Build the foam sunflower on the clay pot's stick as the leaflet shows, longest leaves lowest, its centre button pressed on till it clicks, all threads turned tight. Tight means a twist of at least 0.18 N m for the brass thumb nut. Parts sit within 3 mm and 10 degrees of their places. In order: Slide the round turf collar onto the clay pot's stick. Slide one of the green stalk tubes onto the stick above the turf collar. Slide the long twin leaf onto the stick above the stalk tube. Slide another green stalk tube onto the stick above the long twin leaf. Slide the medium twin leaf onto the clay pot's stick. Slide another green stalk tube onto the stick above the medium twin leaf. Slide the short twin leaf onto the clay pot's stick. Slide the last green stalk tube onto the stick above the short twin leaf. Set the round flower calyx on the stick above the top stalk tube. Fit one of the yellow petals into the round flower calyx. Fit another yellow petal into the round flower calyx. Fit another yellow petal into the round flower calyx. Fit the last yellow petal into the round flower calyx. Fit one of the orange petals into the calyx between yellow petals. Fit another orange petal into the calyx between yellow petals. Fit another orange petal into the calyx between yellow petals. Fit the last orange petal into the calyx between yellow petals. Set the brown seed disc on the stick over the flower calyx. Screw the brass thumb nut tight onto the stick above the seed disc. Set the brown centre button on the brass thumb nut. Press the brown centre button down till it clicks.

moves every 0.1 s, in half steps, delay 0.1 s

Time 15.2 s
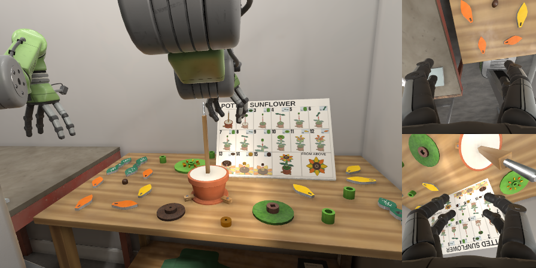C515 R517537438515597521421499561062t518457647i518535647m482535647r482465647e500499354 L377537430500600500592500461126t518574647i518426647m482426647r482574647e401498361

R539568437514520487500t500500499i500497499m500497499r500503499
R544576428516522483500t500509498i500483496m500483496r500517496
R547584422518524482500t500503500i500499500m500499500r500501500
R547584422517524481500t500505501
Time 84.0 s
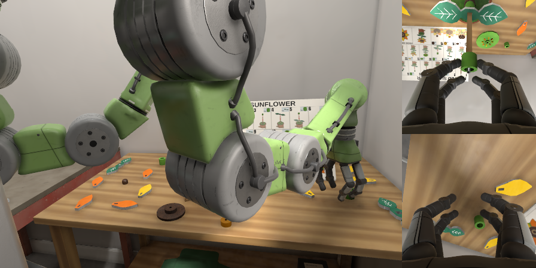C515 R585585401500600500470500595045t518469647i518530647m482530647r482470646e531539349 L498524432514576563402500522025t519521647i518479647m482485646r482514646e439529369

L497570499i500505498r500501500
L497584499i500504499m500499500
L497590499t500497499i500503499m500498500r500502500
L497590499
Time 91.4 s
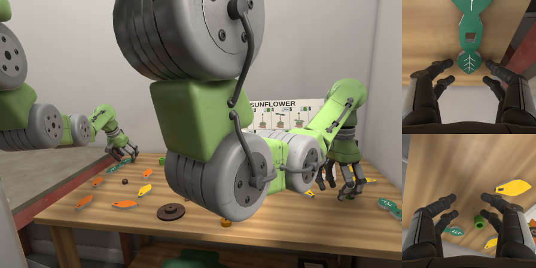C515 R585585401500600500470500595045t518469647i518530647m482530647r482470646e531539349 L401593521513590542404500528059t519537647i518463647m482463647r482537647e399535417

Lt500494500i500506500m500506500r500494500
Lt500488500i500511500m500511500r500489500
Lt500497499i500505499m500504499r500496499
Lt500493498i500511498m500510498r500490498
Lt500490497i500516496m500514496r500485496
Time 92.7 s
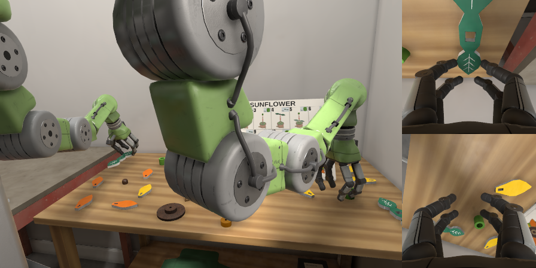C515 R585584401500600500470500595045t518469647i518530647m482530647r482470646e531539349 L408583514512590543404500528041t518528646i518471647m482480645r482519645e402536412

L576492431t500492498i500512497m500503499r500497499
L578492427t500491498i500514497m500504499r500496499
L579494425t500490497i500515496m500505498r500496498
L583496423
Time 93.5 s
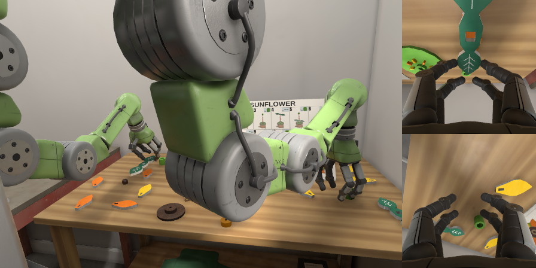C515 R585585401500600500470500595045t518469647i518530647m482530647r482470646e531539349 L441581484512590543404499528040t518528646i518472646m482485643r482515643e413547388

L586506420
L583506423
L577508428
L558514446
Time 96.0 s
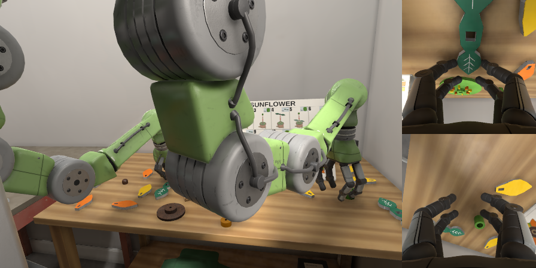C515 R585585401500600500470500595045t518469647i518530647m482530647r482470646e531539349 L465593463511590541404500527042t518529647i518471646m482479645r482521645e417552373

hold
R505490511500488500500t500496500i500505500m500505500r500495500 Lt500497499i500503499
R514478524500476500500 Lt501500500i500501500
R522468538500464500500m500504500 Lt500501500i500499500m500499500r500501500
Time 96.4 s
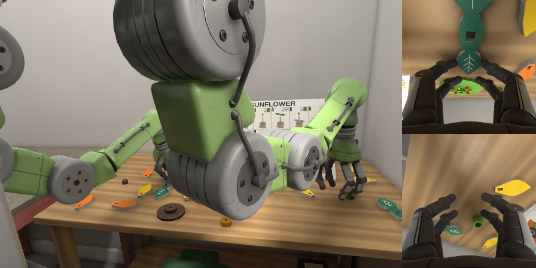C515 R586584403500600500465500593049t518467647i518532647m482532647r482468646e531538349 L465593463511590541404499527042t519529646i518471646m482479645r482521645e417552373

R526462545502456499500 Lt500502500i500499500m500498500r500502500
R528460549502452499500 Lt500502500i500498500m500497500r500503500
R528458549502450499500 Lt500503500i500497500m500496500r500504500
R523458549502448499500 Lt500507500i500492500m500488501r500513501
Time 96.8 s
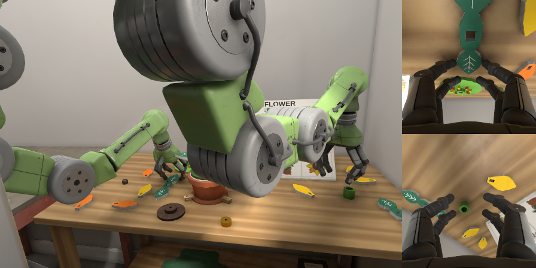C515 R592577412499600500438500578053t518465647i518535647m482535647r482465646e538529357 L465593463511590541404499527047t519531647i518469646m482476645r482523645e417552373

R517458550501446497500 L499496498t500505500i500494500m500488501
R503460549501442497500 L497480499m500490501r500510501
R492462548502438499500 L496462500i500499500
R478466546502436499500 L486444504497500499500
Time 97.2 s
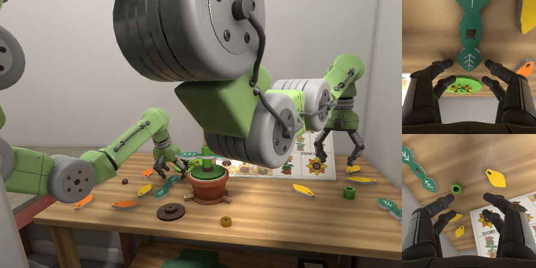C515 R595569423500600500412500547053t518465647i518535647m482535647r482465646e543518365 L465591463511590541404499527058t519537647i518463646m482465646r482535646e417552373

R462470542502436499500 L473438508494500501500
R444474535500436500500 L446452521486500502500r500501500
R430478531500436500500 L421474533478500506500m500499500
R415484527500436500500 L412488537475500508500
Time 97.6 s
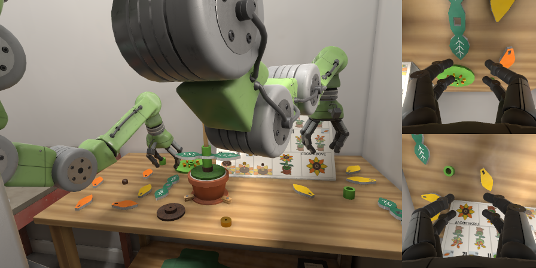C515 R586563431500600500400500503053t518465647i518535647m482535647r482465646e540511370 L457581466510593535404500527058t519537647i518463646m482463646r482537646e417547377

R404488526500436500500 L413492537477500507500
R400490523500436500500 L421492533478500506500
R399490521500436500500 L427492528481500507500
R400490518500436500500 L431492526483500506500
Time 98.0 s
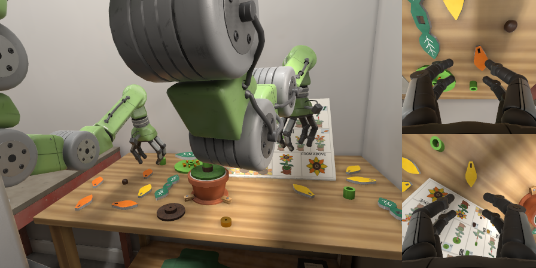C515 R567561437500600500409500458053t518465647i518535647m482535647r482465646e530512371 L440579473506598519404501527058t519537647i518463646m482463646r482537646e415540388

R399490521500436500500 L434494525483500506500
R399490521499436503500e455504508 L435494526483500506500
R399490521499436503500e457506512 L437494525485500505500
R401490520498436501500 L446494521486498504500
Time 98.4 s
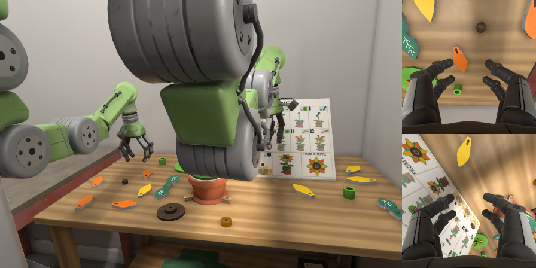C515 R547559441500600500437500422053t518465647i518535647m482535647r482465646e519512370 L426578478502600507404500528058t519537647i518463646m482463646r482537646e412534398

R402488522500436500500 L457494516488498503500
R401492520500436500500e457498512 L475496508
R401490520501436502500e458496513
R403490519499436503500e459496517
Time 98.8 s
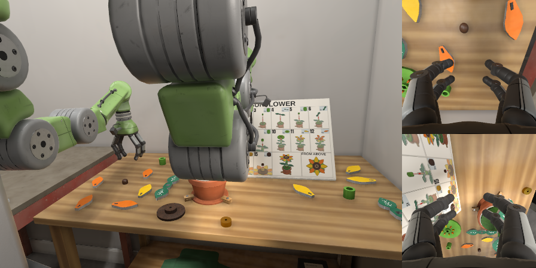C515 R526558446501600500479500402053t518465647i518535647m482535647r482465646e510512372 L418578481501600500404501527058t519537647i518463646m482463646r482537646e410529406

R404488521501436502500e458494520
R401492520500436500500e458492518
R401488520500436500500e457490521
R401490520500436500500e458494524 Le502498504
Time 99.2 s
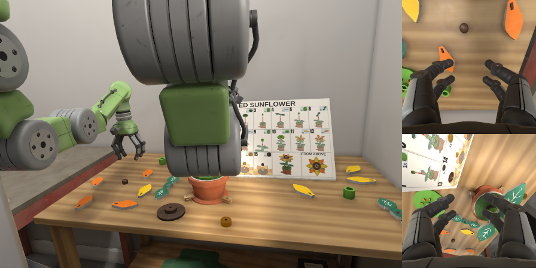C515 R506556451501600500525500403053t518465647i518535647m482535647r482465646e501510375 L419578481501600500404501527058t519537647i518463646m482463646r482537646e410529405

R401490520501436502500e456490523
R404492521501436502500e457492525 Le501494502
R405500519501436502500e457496525
R409518519501438502500
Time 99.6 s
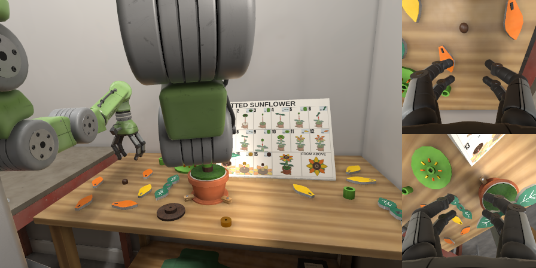C515 R485554456501600500565499424054t518465647i518535647m482535647r482465646e492508380 L419578481501600500404501527058t519537647i518463646m482463646r482537646e410529405

R416536515501442502500
R430562511503448501500
R443582507503456501500
R461596503503468501500
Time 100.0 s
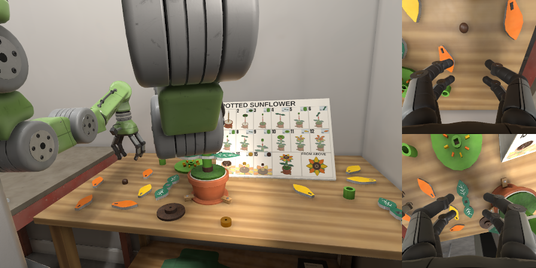C515 R469564459501600499590499456054t518465647i518535647m482535647r482465646e483509384 L419578481501600500404501527058t519537647i518463646m482463646r482537646e410529405

R476598500503478501500
R488584497501486502500
R495558498501492502500
R499530498503496501500 L501498497
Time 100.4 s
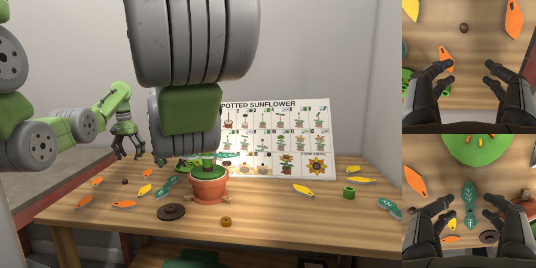C515 R463582460500600499596499471054t518465647i518535647m482535647r482465646e480518384 L419578481501600500404501527058t519537647i518463646m482463646r482537646e410529405

hold
R503500496
hold
hold
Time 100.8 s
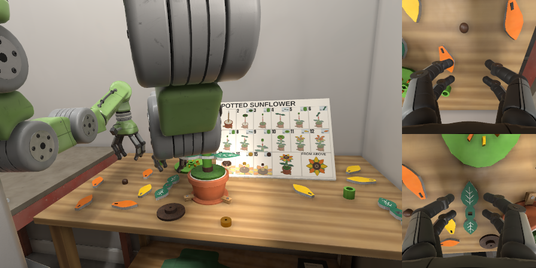C515 R463584460500600500596500472054t518465647i518535647m482535647r482465646e480520384 L419578481501600500404501527058t519537647i518463646m482463646r482537646e410529405

hold
R503498496 L503498496
R505498496
L503498496
hold
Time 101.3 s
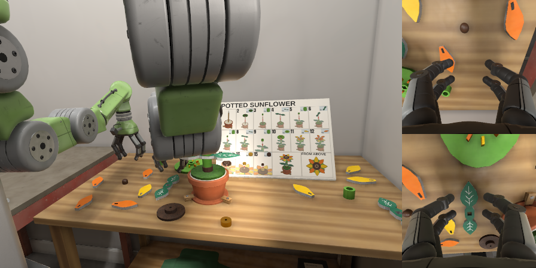C515 R464585460500600500596500472054t518465647i518535647m482535647r482465646e480520384 L419578481501600500404501527058t519537647i518463646m482463646r482537646e410529405

hold
hold
R501510497e499494503
R501524497
R500536496
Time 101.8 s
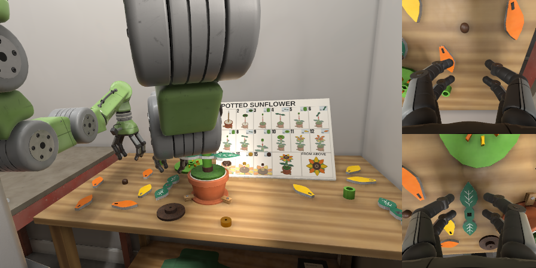C515 R464586460500600500596500472054t518465647i518535647m482535647r482465646e480520384 L419578481501600500404501527058t519537647i518463646m482463646r482537646e410529405

R501540497
R501536497 L501498497
R501530497
R500516496
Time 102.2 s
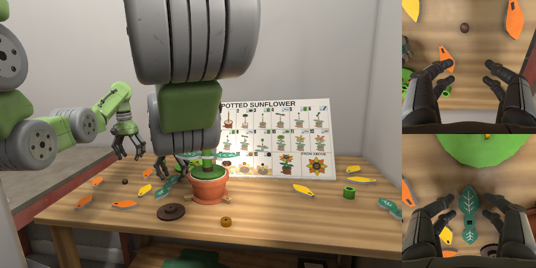C515 R464594460500600500596500471054t518465647i518535647m482535647r482465646e480522384 L419578481501600500404501527058t519537647i518463646m482463646r482537646e410528405

R501504497
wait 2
Rt500503500i500497500m500497500r500503500
Rt500505500i500495500m500495500r500505500
Rt500506500
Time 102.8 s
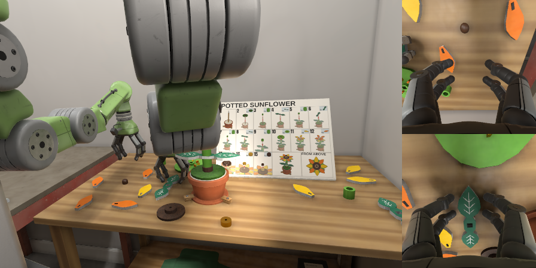C515 R464595460500600500596500472053t518466647i518535647m482534647r482465646e480523385 L419578481501600500404501527058t519537647i518463646m482463646r482537646e410529405

Rt500506500i500495500m500495500r500505500
Rt500506500i500495500m500495500r500505500
Rt500506500i500495500m500495500r500505500
Rt500506500i500495500m500495500r500505500
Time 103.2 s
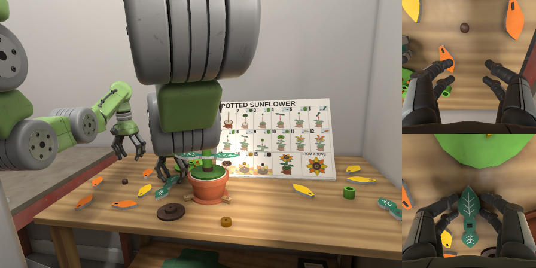C515 R464595460500600500596500472041t518474647i518530647m482529647r482471646e480523385 L419578481501600500404501527058t519537647i518463646m482463646r482537646e410529405

Rt500506500i500495500m500495500r500505500
Rt500501500i500495500m500500499r500505500
Ri500494500m500500499r500501500
Rt500505499i500495499m500494499r500504499
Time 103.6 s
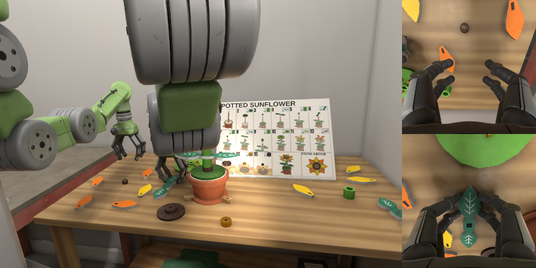C515 R464595460500600500596500472032t518478647i518525647m482526647r482475647e480523384 L419578481501600500404501527058t519537647i518463646m482463646r482537646e410529405

Rt500509497i500491497m500488497r500508497
Rt500512496i500486496m500484496r500514496
Ri500487496
R500496496t500507498i500491498m500490498r500509498
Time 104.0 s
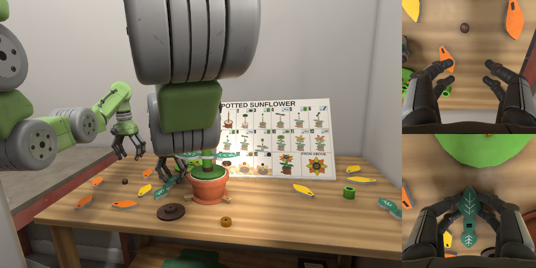C515 R464595460500600500596500472028t519480647i518524647m482525646r482477646e480523384 L419578481501600500404501527058t519537647i518463646m482463646r482537646e410529405

R500478496r500508498
R501456497
R501446497i500491497
R503452496
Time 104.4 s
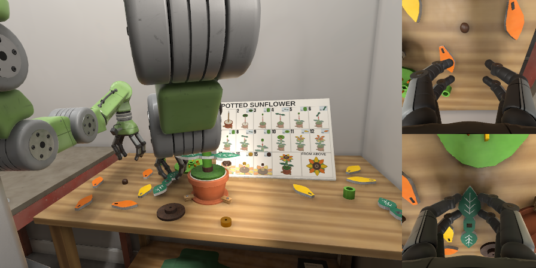C515 R464590460500600500596500472028t519480647i518524647m482525647r482477646e480522384 L419578481501600500404501527058t519537647i518463646m482463646r482537646e410528405

R501468497t500508498i500490497m500488497r500510498
Rt500507498i500491498m500489498r500508498
Rm500490497
Rr500509497
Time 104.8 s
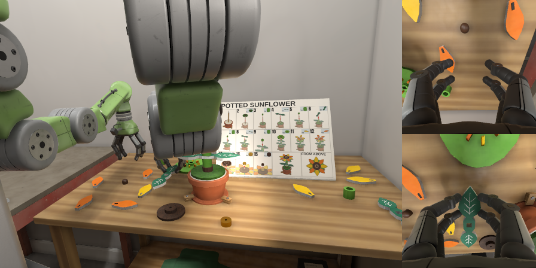C515 R464585460500600500596500472028t519480647i518524647m482525647r482477647e480520384 L419578481501600500404501527058t519537647i518463646m482463646r482537646e410529405

Ri500491497 L501496497
R501490497e502490504 L501490497e502492504
R501476497e502476504 L501478497e502478504
R501462497e501462502 L501462497e502464504
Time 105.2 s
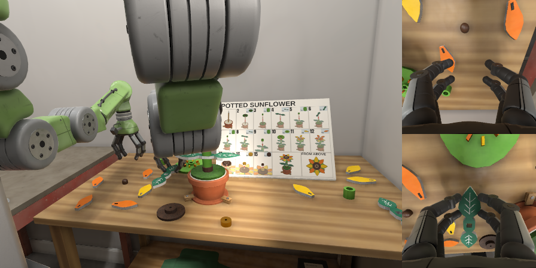C515 R464584460500600500596500472028t519480647i518524646m482525646r482477646e480519384 L419577481501600500404501527058t519537647i518463646m482463646r482537646e410528405

R502450495e501454502 L500450496e502454504
R502440495e501448502 L500440496e500448504
R501442497e502446504 L501442497e500448504
R501448497e500448504 L501446497e501450506
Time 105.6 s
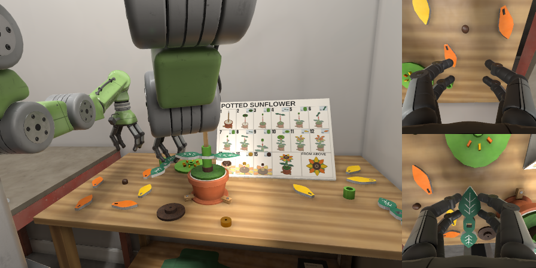C515 R464573460500600500596500472028t519480647i518524646m482525646r482477646e480511384 L419566481501600500404500527058t519537647i518463646m482463646r482537646e410519405

R501454497e500452504 L501454497e502452504
R501452497e502452504 L501454497e502452504
R500452496e501450502 L501452497e502452504
R500450496e501450502 L501450497e502452504
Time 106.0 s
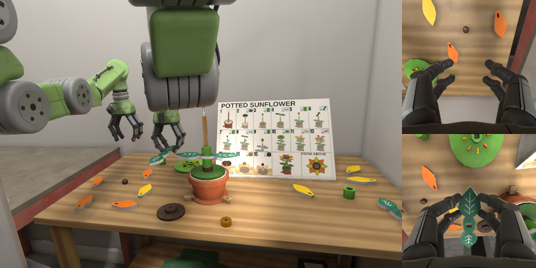C515 R464564460500600500596500472028t519480647i518524646m482525646r482477646e480501384 L419557481501600500404501527058t519537647i518463646m482463646r482537646e410509405

R502454495e502452504 L503452496e502454504
R503460496e502456504 L502458495e502458504
R501470497e500460504 L501468497e502464504
R501484497 L501484497
